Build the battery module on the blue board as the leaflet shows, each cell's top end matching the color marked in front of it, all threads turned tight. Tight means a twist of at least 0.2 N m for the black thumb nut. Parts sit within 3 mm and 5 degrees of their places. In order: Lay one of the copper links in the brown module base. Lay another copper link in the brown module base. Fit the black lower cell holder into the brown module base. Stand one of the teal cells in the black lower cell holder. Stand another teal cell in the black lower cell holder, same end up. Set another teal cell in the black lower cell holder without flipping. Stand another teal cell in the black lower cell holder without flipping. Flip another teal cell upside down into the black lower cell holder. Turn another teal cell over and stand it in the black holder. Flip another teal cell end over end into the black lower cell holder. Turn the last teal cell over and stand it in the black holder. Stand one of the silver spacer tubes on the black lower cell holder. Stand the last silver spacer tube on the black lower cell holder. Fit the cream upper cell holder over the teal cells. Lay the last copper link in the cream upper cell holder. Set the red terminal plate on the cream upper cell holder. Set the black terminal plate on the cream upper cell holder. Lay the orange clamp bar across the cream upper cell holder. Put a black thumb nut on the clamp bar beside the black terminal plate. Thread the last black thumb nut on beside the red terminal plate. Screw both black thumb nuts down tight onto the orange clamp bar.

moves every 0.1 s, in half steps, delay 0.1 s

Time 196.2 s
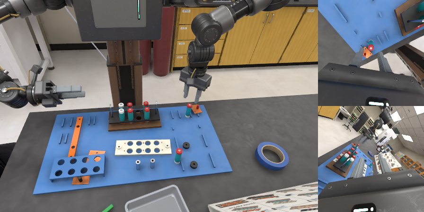C543 R439612384599500514507413450041e324584415 L539638407500600500420500561041e588537423

hold
L500508500
L500518500502500499500
L500536500
L500548500
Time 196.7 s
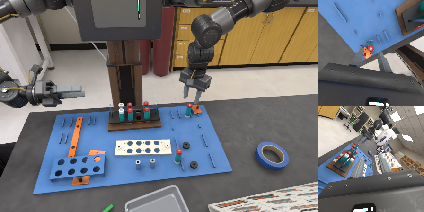C543 R439612384599500514507413450041e324584415 L539641407500600500420500561041e588540422

L500548500e504548491
L501540502e507550496
L501528502e506536498
L501518502e499524498
L500508500
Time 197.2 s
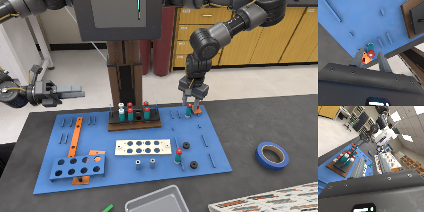C543 R439612384599500514507413450041e324584415 L539651407500600501420499560041e589549420

hold
hold
L500500500500500500460
hold
hold
hold
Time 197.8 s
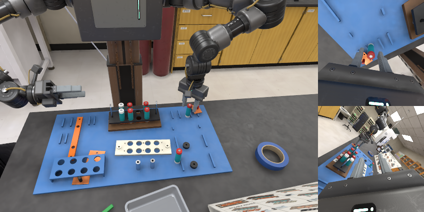C543 R439612384599500514507413450041e324584415 L539651407500600501420500560032e589550420

hold
hold
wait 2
R509500502 L500488500
R522500504 L500474500
R545500507 L498450499499502502500
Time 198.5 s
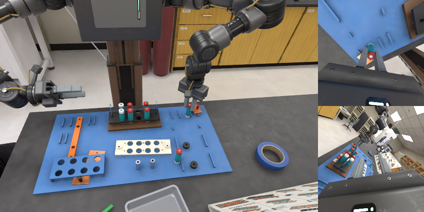C543 R440612384599500514507413450041e325585415 L539650407500600501420500560020e589548421

R567500509e536512464 L491436498498502507500
R586500512 L479438491494502522500
R599500515 L467452486491504537500
R606500515 L456464483487506553500
R606498515 L447464479484508562500e576540591
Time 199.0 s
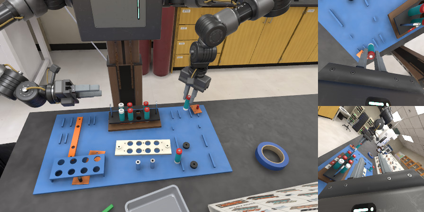C543 R459612386599500514507413450041e337590404 L534637405483598496423489563020e599545432

R590498513 L442462476481508569500e570550593
R573500511 L439460475479510570500
R550500507 L441458474479508570500
R531502506 L442458476479508570500
R515500502 L444454476480508572500
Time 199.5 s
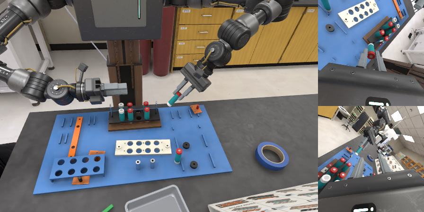C543 R478612389599500514507413450041e350595397 L520628400433573486443461572020e611558450

L446454477480508572500
L449454479481508569500
L453454479481508567500e490566492
L458458482483508560500e483566484
L465468486487506551500e480560478
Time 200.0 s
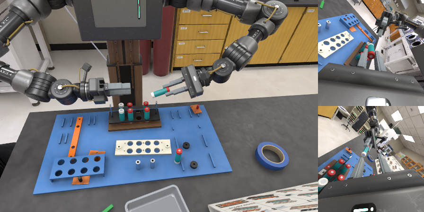C543 R479612389599500514507413450041e350596397 L507616394404522485475449582020e611574452

L464478491491504536500
L463488493495502520500
L464494495
L470498496
L481500497
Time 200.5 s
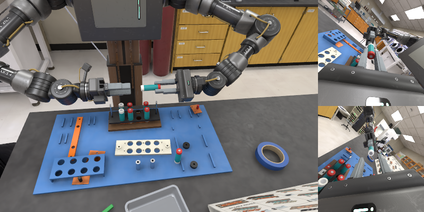C543 R479612389599500514507413450041e350596397 L499612392401501487488450586020e606581446

hold
hold
L501500502
hold
R506500500
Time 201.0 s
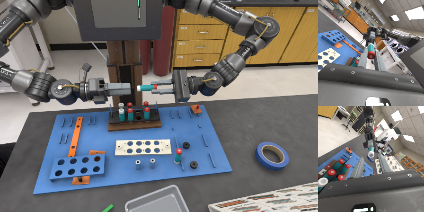C543 R479612389599500514507413450041e350596397 L497612392401501487488450586020e606582445

R519500501
R534500503
R547500506
R547500506e541508483
R536500505e531504485
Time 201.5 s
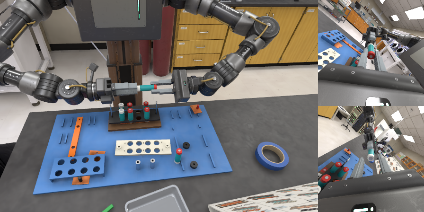C543 R487612390599500514507413450041e357598394 L497612392401501487488450586020e606581445

R519500503
hold
hold
hold
R500498500500500500460
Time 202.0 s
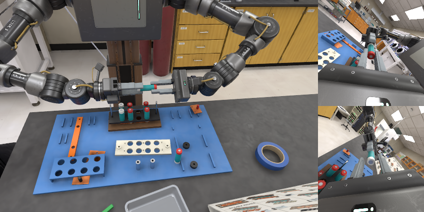C543 R490612390599500514507413450041e360598393 L497612392401501487488450586020e606582446

hold
hold
hold
hold
hold
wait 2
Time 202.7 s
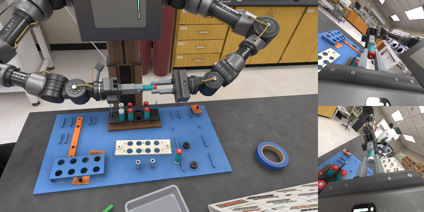C543 R490612390599500514507414450020e360598393 L497612392401500487488450586020e606582446

L500500500500500500521
hold
hold
hold
R492500500 L507500502
R481500499 L518500504
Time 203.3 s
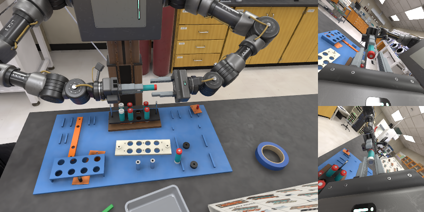C543 R490612390599500514507413450020e359598393 L497612392401500487488450586041e606582446

R468502498499502504500 L532500504
R463506500502504514500 L543500505
R469512502504508530500 L543504499502498493500
R489520511506512546500 L529512486504498482500
R504526515507514558500e524418458 L518524466510496466500
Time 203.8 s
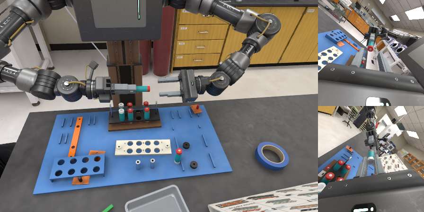C543 R483614390599513510516416448020e353591393 L505613392401503486486449585041e609578451

R509530518508516568500 L515534446514494451500
R507530519509518572500 L518542435517492440500
R506528521509518574500 L521546430517492433500e468420428
R504526522509518574500 L523546432519492431500
R501526520508518575500 L527542429518490429500
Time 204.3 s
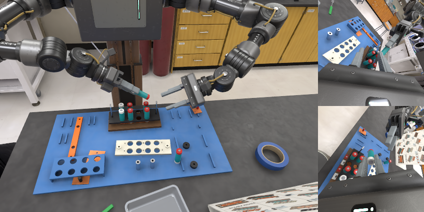C543 R485621395577564500550440438020e375562379 L510622378413547484459452577041e604562437

R497524519508518575500e682356491 L529540430518490429500
R497522521508520575500 L529540432518490429500
R496522524507520573500 L529540432520490426500
R494528524508518568500 L530540434520490428500
R496540522509514556500 L528534435517492431500
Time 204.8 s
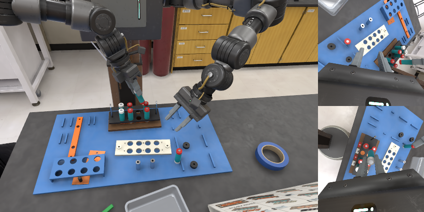C543 R484627400526597497564480426020e417537382 L517632361456589490430473567041e578545413

R496560516507510542500 L524530442516492438500
R499566511504506524500 L519524454513494449500
R500554506501504510500 L512516468509496463500
R501532504501502502500 L506508484504498478500
R501512504500500500500 L501504496
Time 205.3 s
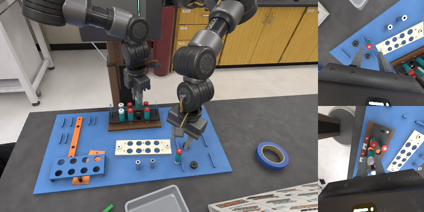C543 R484640403500600500561500421020e432544385 L523638349498600500421499561041e549542400

hold
hold
hold
hold
hold
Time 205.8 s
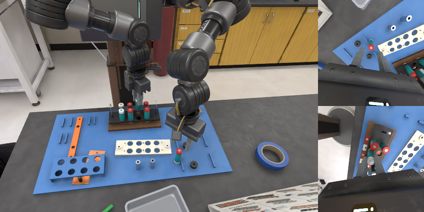C543 R484641403500600500561500421020e432544385 L523638349500600500421500561041e549542400

R500500500 L498500501
hold
hold
hold
L498500501
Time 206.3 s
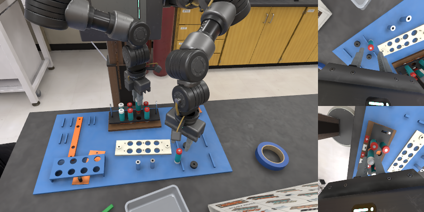C543 R484641403500600500561500421020e432544385 L523639349500600500421500561041e548542400

hold
L498502501
R500504500 L500508500
R498508501501500502500 L500518500
R498512501 L500534500
R498512501 L500548500502500499500
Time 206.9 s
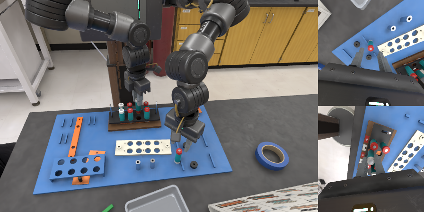C543 R484642403500600500561500421020e433545385 L522641349500600500421500561041e548545399

R500514500 L500548500
R500516500 L498540501e497538495
R500516500 L500526500e508534498
R501516502 L501518502
R501512502 L500508500
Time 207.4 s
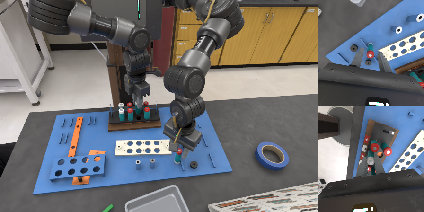C543 R484646403500600500561500421020e434548385 L522650349500600501421499561041e548553398

R500510500
hold
L500500500
hold
L500500500500500500460
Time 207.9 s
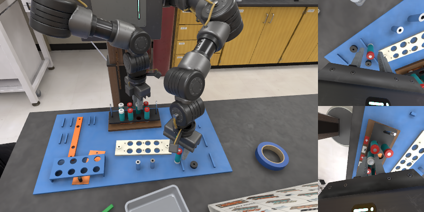C543 R484647403500600500561500421020e434549385 L522651349500600501421500561041e547553398

L500500500
hold
hold
hold
hold
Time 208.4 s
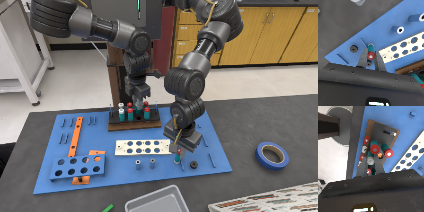C543 R484647403500600500561500421020e434549385 L522651349500600501421500561020e547553398

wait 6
R500502500500500500510 L502500499
R500502500500500500508
hold
hold
R500492500e503486503 L500492500
R498480501 L500482500
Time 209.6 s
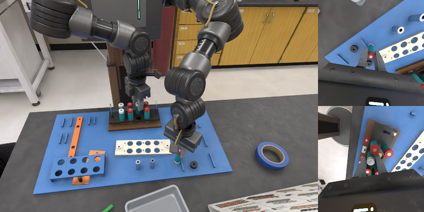C543 R484647403500600500561500421028e434549385 L523651349500600501421500561020e548553398

R500460500499500498500 L499462502
R500440500499500496500 L495440505499498504500
R498432492500500485513 L490432511500498516500
R493444483505500472500 L485442521500496531500
R492460471508500454500 L475458531500494548500
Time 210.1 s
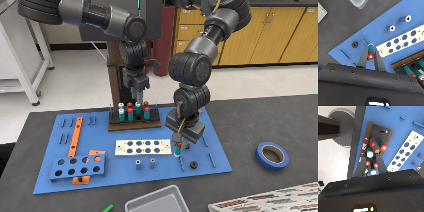C543 R483634401509600501561495421041e424540383 L521639351490600500420492560020e556546401

R489470459509500442500 L467466538500492560500
R488472454511500431500 L463466541500490570500
R488468454511500427500e297584492 L462462545501490574500
R486466454511500427500 L465458547501490574500
R484464455509500427500 L465456547499492573500
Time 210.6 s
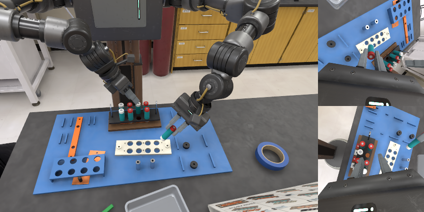C543 R481627391560580509551470420041e380555378 L513630361440580497432450554020e585556417

R481464453509500427500 L469456546499492573500
R480462449509500425500 L471456545499490575500
R480460449511500425500 L473454545499490575500
R478460450511500427500 L475454546499490575500
R475462455509500433500e460582544 L480456543500492568500
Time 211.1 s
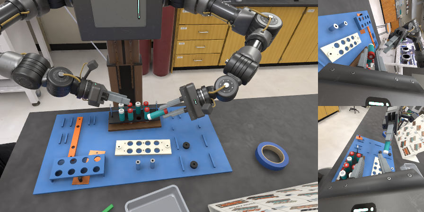C543 R476617379594531513527453416041e352581391 L505618372406531491468420550020e601578436

R478470463505502443500 L485462535499492558500
R491478475505502457500 L482472526499494544500
R511488489503500474500 L473484514499496527500
R527494499 L468494502
R532498502501500496500 L468498498
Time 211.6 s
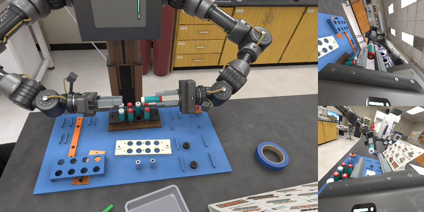C543 R475612374599501514512450414041e351593395 L500612377401501486492414550020e601592443

R526500503 L475500498501500502500e490502486
R513500503
hold
hold
R513502503
R526504503500498500500
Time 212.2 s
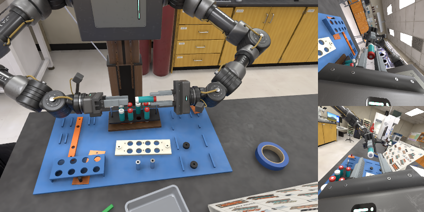C543 R479612374599500513511450414041e354594394 L497612377401500486493413550020e600592441

R543504505
R550502507
R543500507
R528498505
L498498501
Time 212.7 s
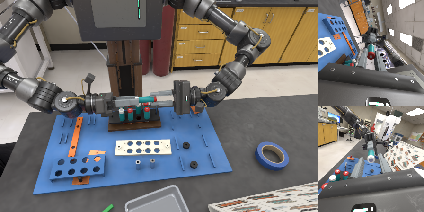C543 R489613375599500514512450414041e362596391 L497612377401500486493413550020e600592441

R502500501
hold
R500500500500500500460
hold
hold
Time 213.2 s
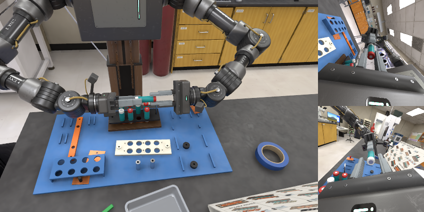C543 R489613375599500514512450414041e363596391 L497612377401500486493413550020e600592441

hold
hold
hold
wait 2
L501500502500500500521
hold
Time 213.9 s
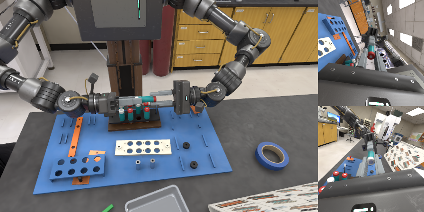C543 R489613375599500514512450414020e363596391 L497612377401500486493413550020e600592441

hold
L500500500
hold
hold
R492500500 L506500500500500500495
R481500499 L517500502
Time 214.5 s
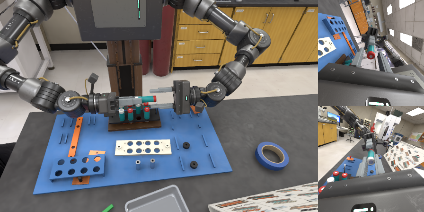C543 R489613375599500514512450414020e362596391 L497612377401500486493413550041e600592442

R469502500498500507500e473476501 L532500504
R464504503496498516500 L543500507
R472506512491496529500 L540504502502500493500
R491512521487494545500 L520514490506498482500
R506516529485492560500 L501526473508496469500
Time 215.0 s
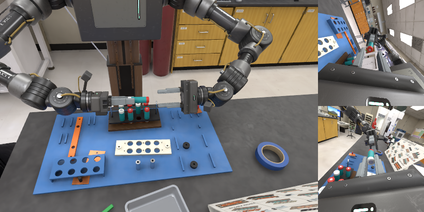C543 R483614377598514515520449416020e357586389 L505613377401503486490413549036e603588444

R509520533483490569500 L489542459512494453500
R509520533480490572500 L486550448517492440500
R507520533478490572500 L487554445519492433500
R505518534478490574500e628358466 L489554445518490429500
R502516532480490574500 L492554446518490429500
